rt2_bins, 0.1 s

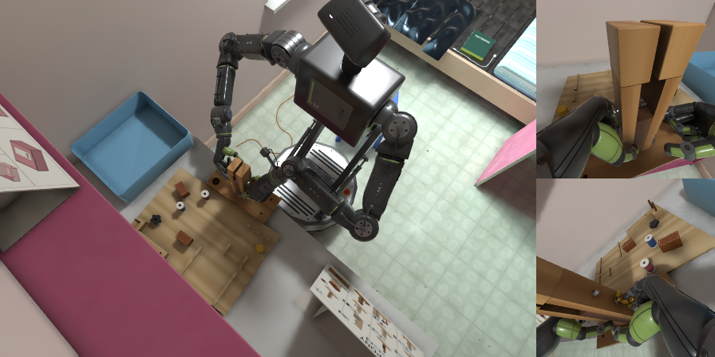R 406 -142 99, 5 96 -27, 92 -14 -35, 33, tips 15 14 124, 15 80 125, 6 43 74, -10 42 65, -22 39 59. L 420 -77 86, 7 -57 -82, -99 -14 1, 30, tips 15 -18 124, 15 -81 126, 7 -44 74, -10 -40 66, -21 -39 59. Base. Camera 681 259 1261, -27 -24 -93, -67 74 1

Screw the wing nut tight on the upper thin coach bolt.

0 128 128 128 128 122 125 169 128 128 128 128 128 128 128 128 128 128 128 128 128 128 128 128 128 127 128 128 128 220 128 125 128 128 131 128 128 128 127 128 128 127 128 128 127 128 128 128
